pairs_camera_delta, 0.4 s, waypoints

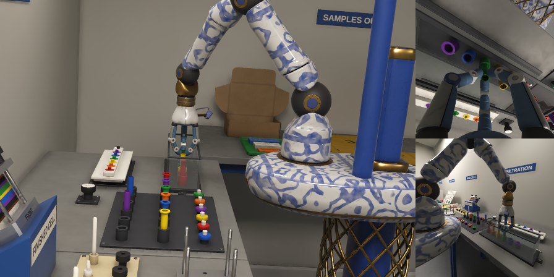R -79 39 1836, -6 98 21, 6 22 -97, 10, tips 0 -12 146, 12 7 146, -12 6 146. Base. Camera 512, 7 -97 -21

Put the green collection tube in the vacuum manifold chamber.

position x=+0 y=+0 z=+0 grip=+8 thumb thumb_x=+0 thumb_y=-5 thumb_z=+0 index index_x=+3 index_y=+2 index_z=+0 middle middle_x=-3 middle_y=+2 middle_z=+0 | base forward=+0 left=+0 turn_left=+0.0
